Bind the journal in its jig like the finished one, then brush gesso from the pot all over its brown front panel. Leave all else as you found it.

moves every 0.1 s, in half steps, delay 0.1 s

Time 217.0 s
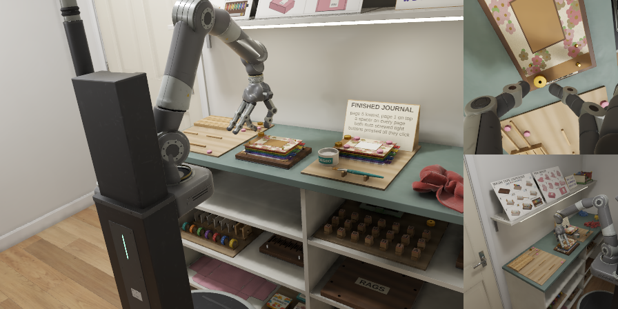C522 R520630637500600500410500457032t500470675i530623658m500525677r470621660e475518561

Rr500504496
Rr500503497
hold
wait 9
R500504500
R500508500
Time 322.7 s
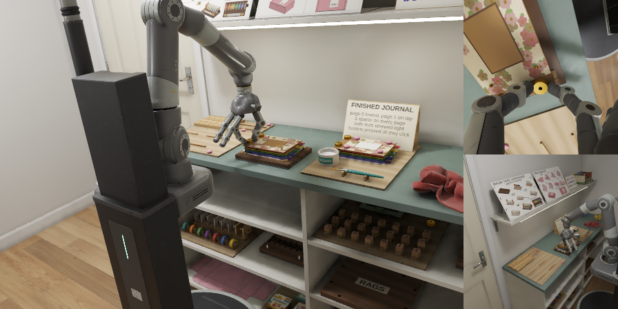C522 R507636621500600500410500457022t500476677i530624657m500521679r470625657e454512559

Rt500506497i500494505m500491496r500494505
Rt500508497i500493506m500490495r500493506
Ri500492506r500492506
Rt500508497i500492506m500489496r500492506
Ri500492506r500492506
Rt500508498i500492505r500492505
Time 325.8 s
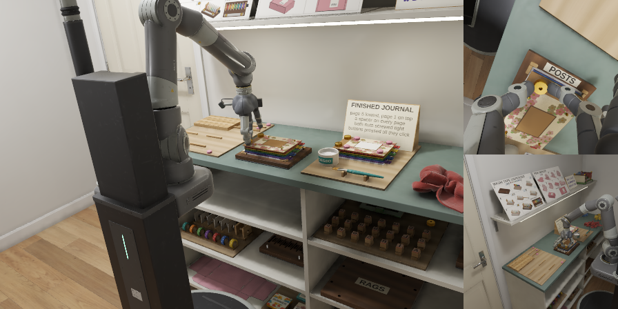C522 R507637622500600500529500596020t500477676i530618662m500521678r470618662e452513561

R500500500500598500500
R500500500500596500500
R501498498500596500500
R500500500500598500500
R500500500500598500500
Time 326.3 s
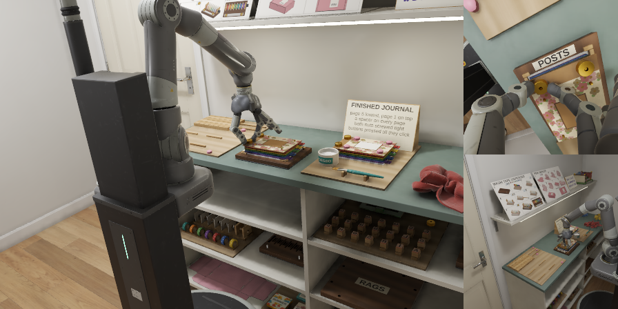C522 R507637622500600500595500532020t500477676i530618662m500521678r470618662e451513562

R501498498500598500500
R501500498500598500500
R500500500501598498500
R500498500500598500500e490500505
R498498499500596500500
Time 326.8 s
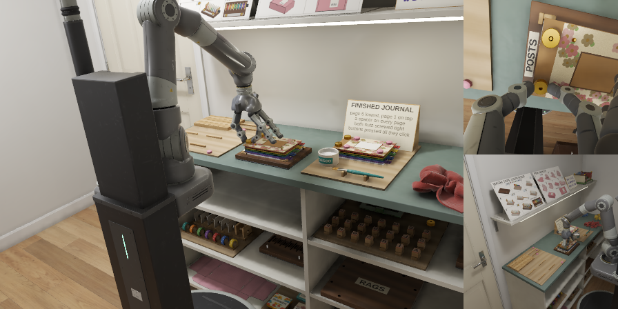C522 R507637622500600500581500441020t500477676i530618662m500521678r470618662e450513562

R498500499500596500500
R499500497500598500500
R501500498500598500500
R499500497500598500500
R499498497500598500500e485502512
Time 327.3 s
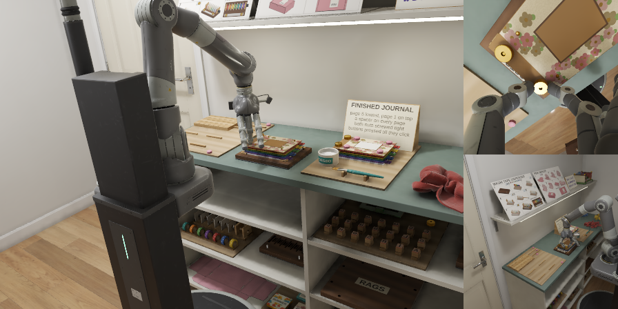C522 R507637621500600500500500400020t500477676i530618662m500521678r470618662e448513564

R498500499500600500500
R498500499498596499500
R500498500500582500500
R500500500500568500500
R498500499500560500500e478508520
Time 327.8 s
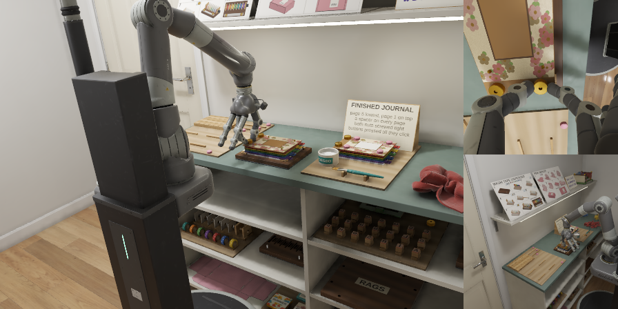C522 R507637621500600500423500436020t500477676i530618662m500520678r470618662e444514567

R500498500500536500500
R500498500500512500500
hold
hold
Rt500506498i500503497m500492497r500503497
Rt500502499i500501499m500497499r500501499
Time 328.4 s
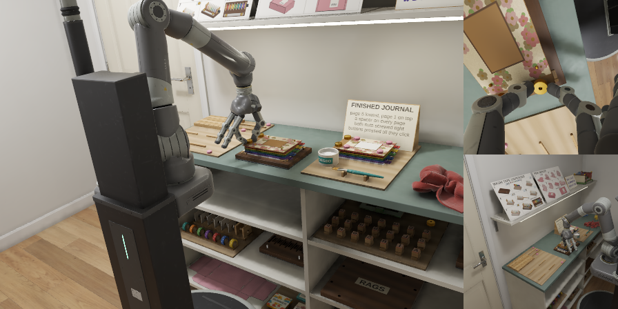C522 R507637621500600500410500456020t500477676i530618662m500520678r470618662e441515570

Rt500499500i500500501m500501500r500500501e490504509
R498498499t500498500m500502500
Rt500497500m500503500
Rt500496500i500499501m500504500r500499501
Rt500495500i500504497m500505500r500504497
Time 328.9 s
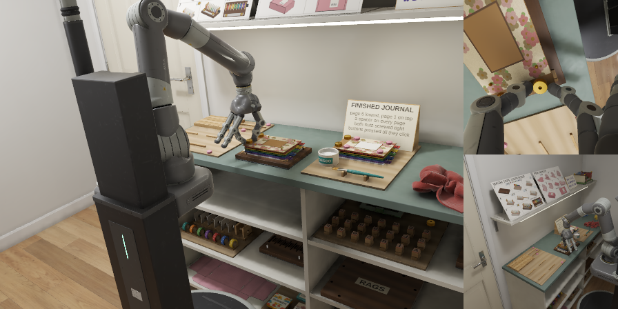C522 R507636621500600500410500455025t500474677i530618663m500523678r470618663e440515571

Ri500505496r500505496
Rt500498500i500505496r500505496
Rt500500499i500504496r500504496
hold
R500496500i500503497r500503497
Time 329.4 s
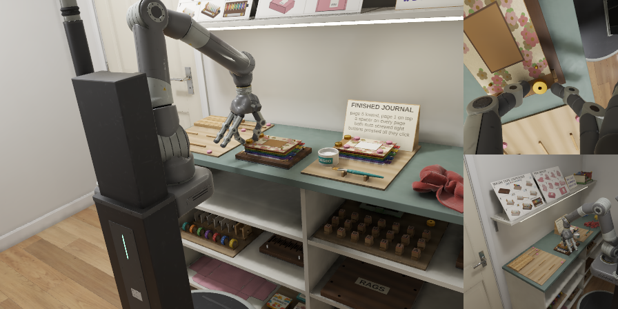C522 R507636621500600500410500455034t500470676i530622660m500527678r470622659e440515571

R500494500500492500500i500505496r500505496e495500502
R500492500500454500500
R500492500500412500500r500503497
R503496499500398500500i500501499
R501498498500398500500
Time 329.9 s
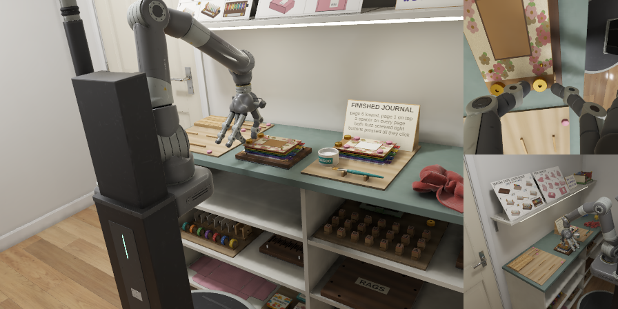C522 R507635621500600500432500427034t500471676i530625657m500528678r470625657e442514568

R500500500500398500500
R500500500500398500500
R502500501500398500500
R500500500500400500500
R501500498500404500500
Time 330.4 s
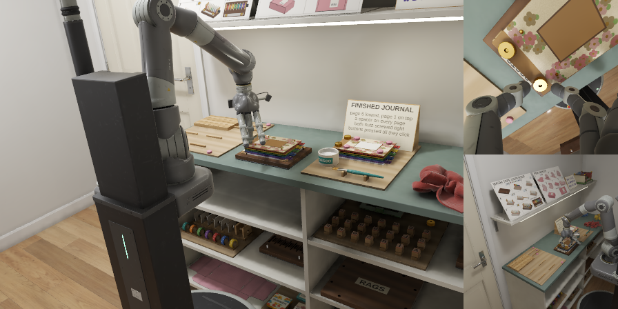C522 R507635621500600500524500403034t500471676i530625657m500528678r470625657e447513564

R500500500500404500500
R500500500500402500500
R502500501500402500500
R500500500500404500500
R499500502500404500500
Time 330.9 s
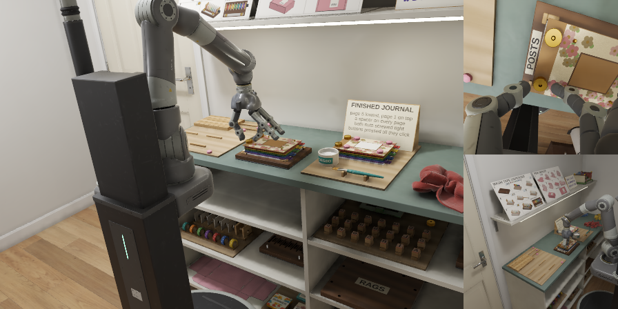C522 R508635621500600500593500463034t500471676i530625657m500528678r470625657e449512562

R500500500500402500500
R500498500500402500500
R500500500500404500500
R500500500500408500500
R500500500500412500500
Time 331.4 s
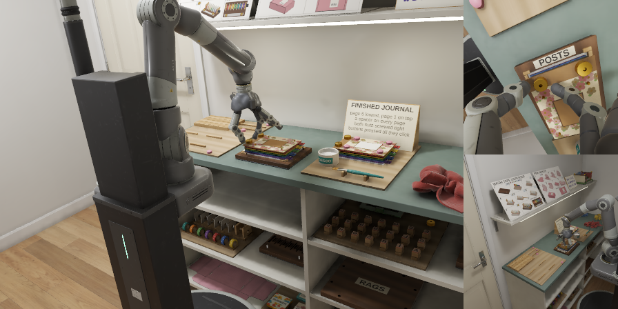C522 R507635621500600500584500554034t500471676i530625657m500528678r470625657e451512560

R499500502500412500500
R499500502500408500500
R500500500500404500500
R501498498500402500500
R500500500500402500500
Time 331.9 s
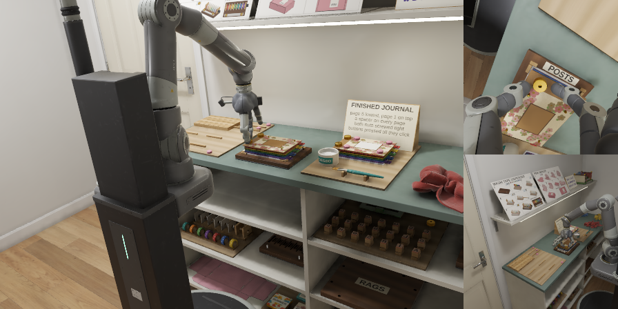C522 R507635622500600500511500599034t500471676i530625657m500528678r470625657e452512560

R500500500500402500500
R498500499498402499500
R498500499498402499500
R500500500500404500500
R501502498500404500500
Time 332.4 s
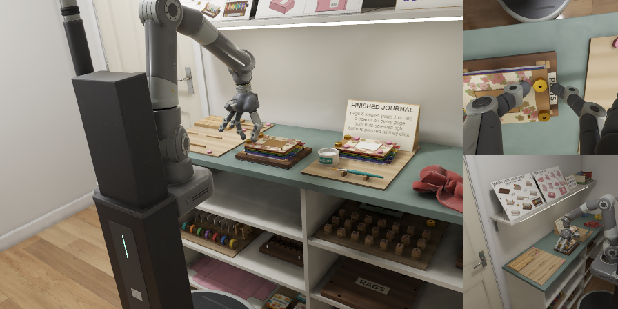C522 R507635622500600500425500566034t500471676i530625657m500528678r470625657e453512559

R501504498500402500500
R500506500500408500500
R500506500500422500500
R501506498500434500500
R500504500500440500500
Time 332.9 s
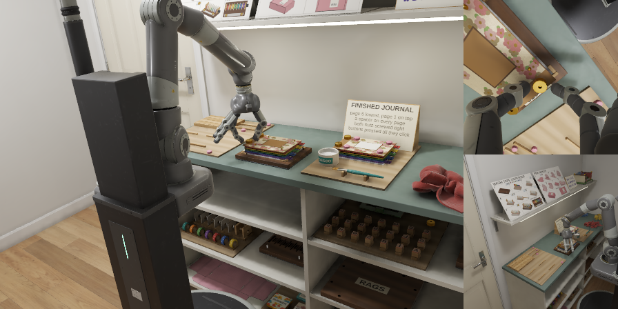C522 R507636621500600500401500485034t500471676i530625657m500528678r470625657e453512559

R500502500500462500500
hold
hold
hold
hold
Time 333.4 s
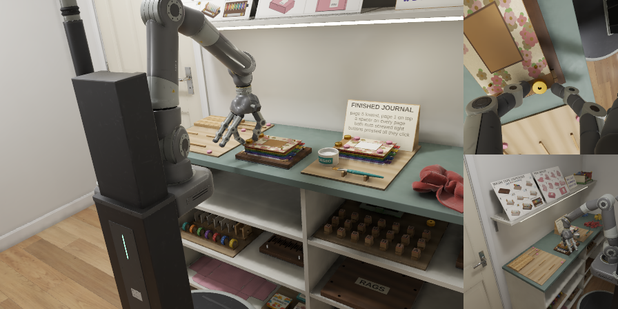C522 R507637621500600500410500457034t500471676i530625657m500528678r470625657e454512559

hold
R500502500
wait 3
Rt500505500m500494500
hold
Rm500494500
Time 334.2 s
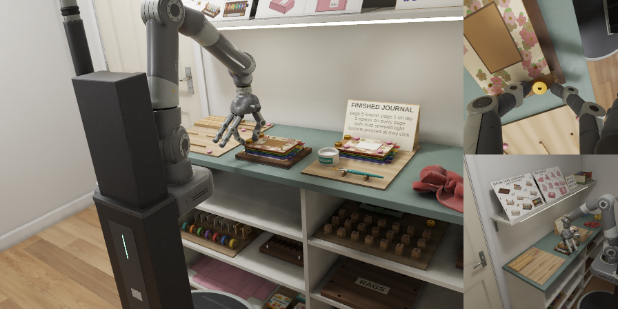C522 R507637621500600500410500457029t500473676i530625657m500525678r470625657e454512559

Rt500505500m500494500
Rt500499500m500494500
R500500500t500501500m500499500
Rt500503499i500498502m500495498r500498502
Rt500507498i500494505m500491496r500493506
Rt500508498i500493506m500489496r500493506
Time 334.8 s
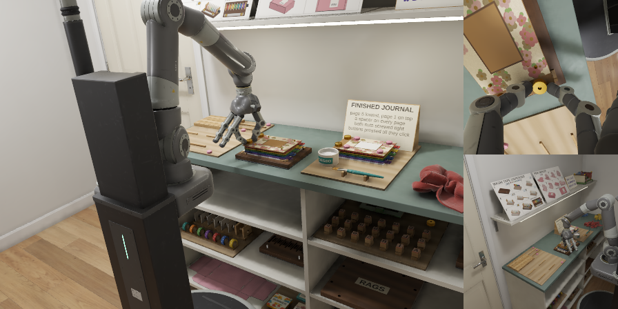C522 R507637621500600500410500457022t500475676i530624658m500520678r470624658e454512559

Ri500492506r500492506
Ri500492506r500492506
Rt500507498i500492506r500492506
Ri500492505r500492505
Ri500505497r500505497
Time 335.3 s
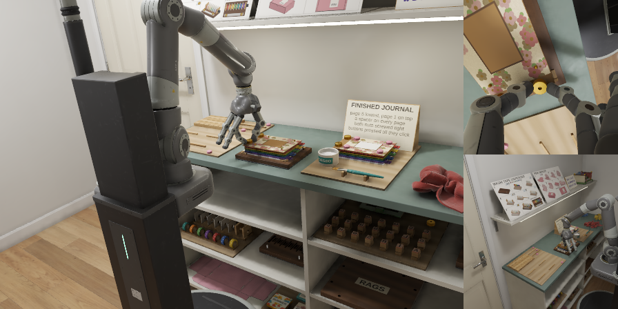C522 R507637621500600500410500457020t500476676i530612667m500519678r470611668e454512559

Ri500505497r500505497
Ri500505497r500505497
Ri500502499r500502499
hold
hold
Ri500503498r500503498
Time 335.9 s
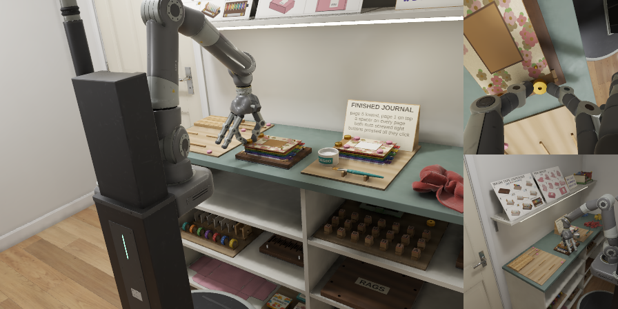C522 R507637621500600500410500457020t500476676i530616664m500519678r470616664e454512559

hold
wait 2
R500500500500542500500
R500500500500584500500
R499500502500596500500
R500500500500598500500
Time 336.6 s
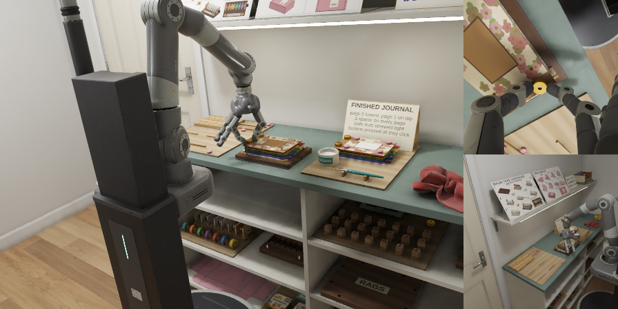C522 R507637621500600500401500487020t500476676i530619662m500519678r470619662e454512559

R500500500500598500500
R500500500500598500500
R500500500500598500500
R500500500500598500500
R500500500502598501500
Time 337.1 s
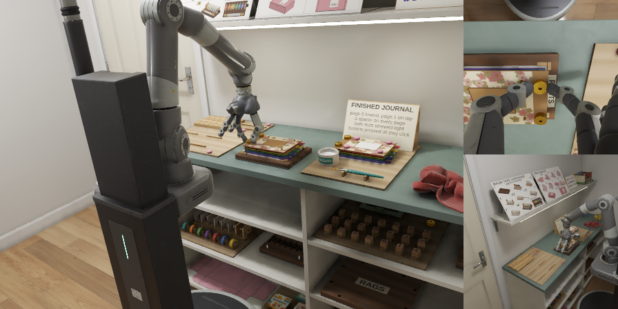C522 R507637622500600500432500573020t500476676i530619662m500519678r470619662e453512560

R502500501502598501500
R500500500500598500500
R500500500500596500500
R500500500500596500500e491502507
R500500500500598500500
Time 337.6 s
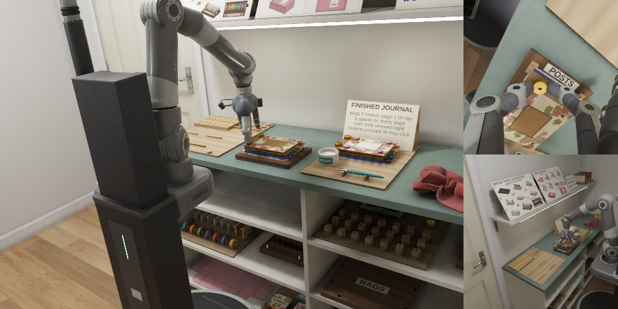C522 R507637622500600500520500598020t500476676i530619662m500519678r470619662e453512560

R500500500500598500500
R501500498502598501500
R501500498502598501500
R501500498500596500500
R501500498500598500500
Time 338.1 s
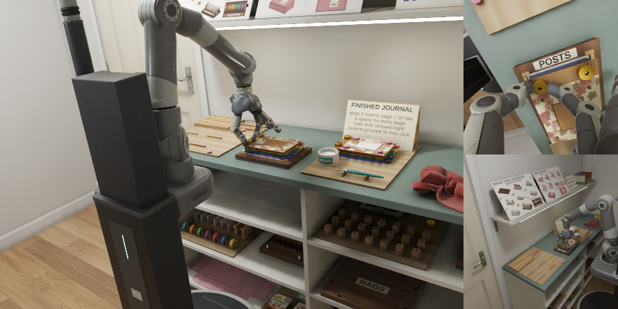C522 R508637622500600500591500541020t500476676i530619662m500520678r470619662e451513561

R501500498500598500500
R500500500500598500500
R500500500500598500500
R499500497500598500500e489500507
R499500497500598500500
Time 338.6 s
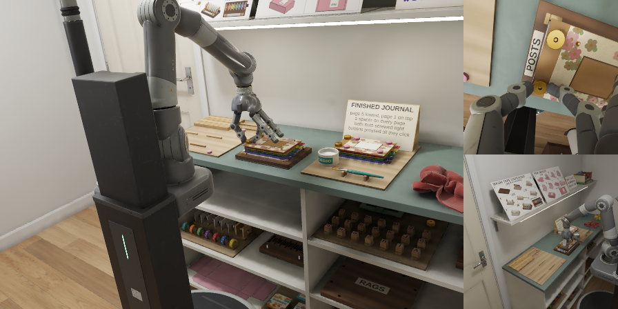C522 R508637621500600500586500450020t500476676i530619662m500519678r470619662e450513562

R500500500500596500500
R500500500500596500500
R498500499500598500500
R498500499500598500500
R500500500500598500500
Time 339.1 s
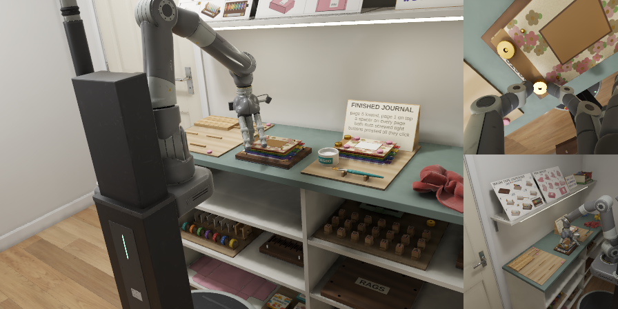C522 R507637621500600500509500400020t500476676i530619662m500519678r470619662e448513564

R500500500500600500500
R498498499500594500500
R500498500500576500500e485504514
R500500500500562500500
R500500500498556499500
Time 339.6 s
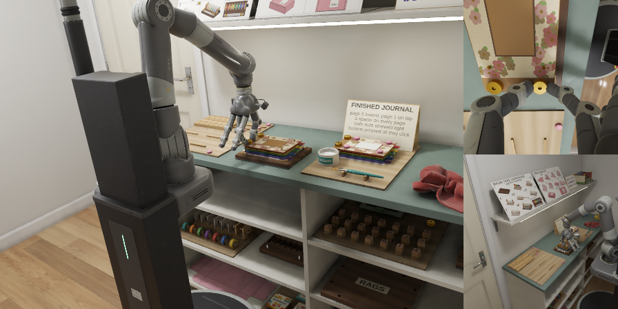C522 R507637621500600500429500430020t500476676i530619662m500519678r470619662e445514567

R500500500500542500500e478506522
R500500500500520500500
hold
hold
hold
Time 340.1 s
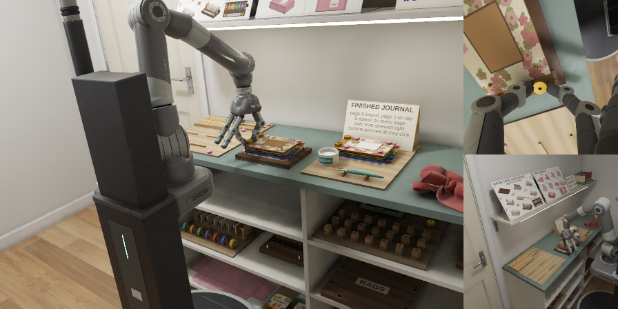C522 R507637621500600500410500455020t500476676i530619662m500519678r470619662e441515571

Rt500503499i500501499m500495498r500501499
R500498500t500501500i500499500m500500501r500499500e494502504
Rt500498500i500500501m500501500r500500501e492502506
Rt500497500i500501500m500502500
Rt500496500i500500501m500503499
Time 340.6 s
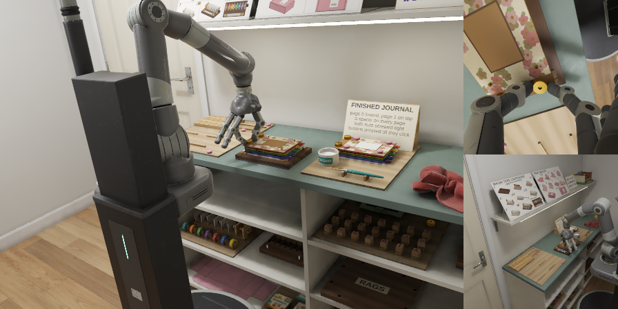C522 R507637621500600500411500455024t500474676i530618662m500521679r470619662e440515571

Rt500495500i500502499m500507500r500502499
Rt500497500i500503497m500505500r500504497
Ri500504496r500504496
Ri500505496r500504497
Ri500505496
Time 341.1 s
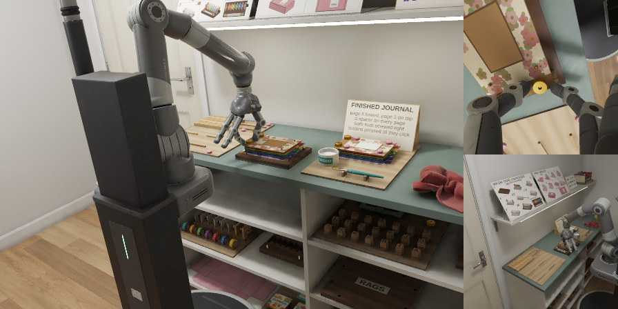C522 R507637621500600500411500455034t500470676i530619662m500527679r470622659e440515571

R500498500i500505496r500502498
R500494500e493502502
R500492500500474500500e500498494
R500492500500430500500
R503494499500404500500
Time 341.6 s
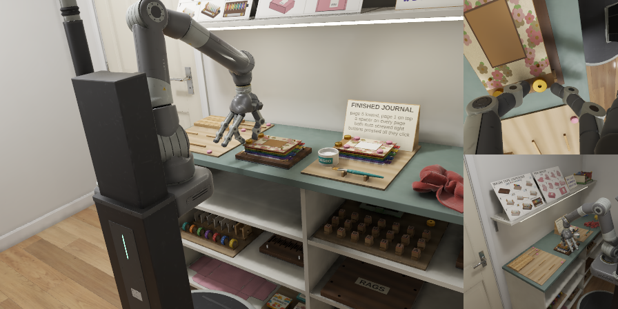C522 R507636621500600500419500441034t500470676i530624657m500527679r470624657e440515571

R503498499500398500500
R500500500500396500500
R500500500500398500500
R500500500500400500500
R500500500500400500500
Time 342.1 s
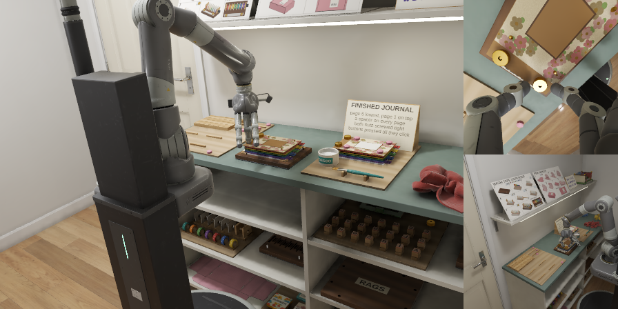C522 R507635621500600500505500400034t500470676i530625657m500527679r470624657e446513565

R500500500500402500500
R500500500500402500500
R500500500500402500500
R502500501500402500500
R502498501500404500500
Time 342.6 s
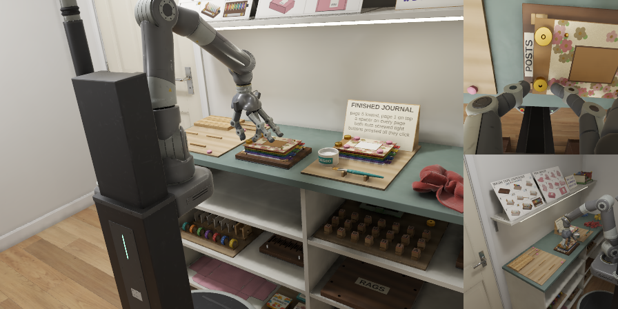C522 R507635621500600500585500447034t500470676i530625657m500527679r470624657e449513562

R500498500500404500500
R500500500500402500500
R500500500500402500500
R499500502500404500500
R500500500500406500500
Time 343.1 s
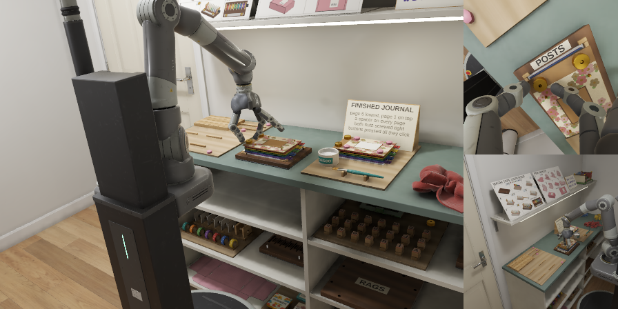C522 R507635622500600500593500537034t500470676i530625657m500527679r470624657e450512561

R500500500500408500500
R500500500500412500500
R500500500500412500500
R499500502500406500500
R500500500500404500500
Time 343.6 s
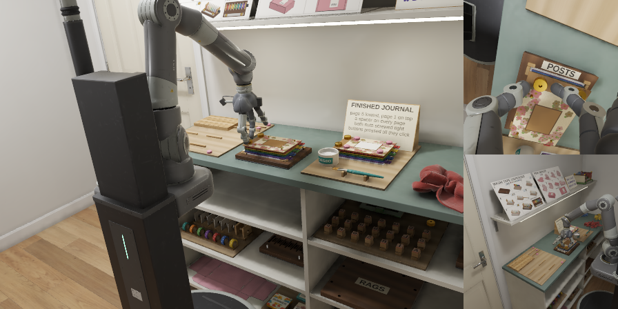C522 R507635622500600500529500596034t500470676i530625657m500527679r470624657e452512560

R498500499498402499500
R498500499498402499500
R500500500500402500500
R500500500500402500500
R501500498500404500500
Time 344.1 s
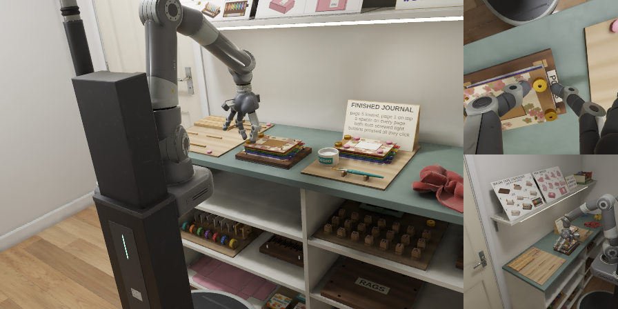C522 R507635622500600500439500579034t500470676i530625657m500527679r470624657e452512559

R500500500500404500500
R500502500500402500500
R501506498500404500500
R498508499500414500500
R500506500500424500500
